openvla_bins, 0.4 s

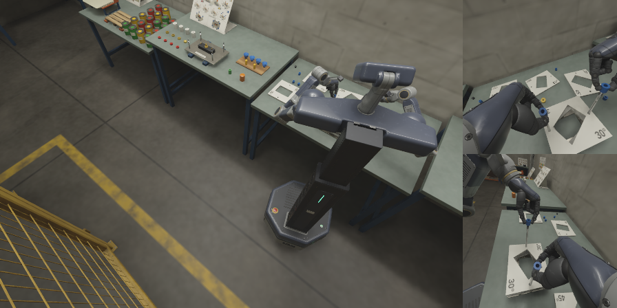R 772 -273 1439, -39 62 68, -36 -78 51, 5, tips 16 33 124, 16 59 126, 6 45 63, -10 43 56, -22 42 51. L 635 -362 1496, 33 72 62, -63 65 -42, 5, tips 17 -32 124, 16 -59 125, 6 -45 62, -10 -43 56, -22 -41 51. Base. Camera 2105, 0 -54 -84

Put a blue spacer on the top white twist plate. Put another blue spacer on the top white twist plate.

127 133 135 128 127 127 0 130 141 121 130 115 121 128 128 129 128 127 129 128 128 128 128 133 135 128 128 128 0 128 115 121 130 141 121 128 128 129 128 128 129 128 128 129 128 128 128
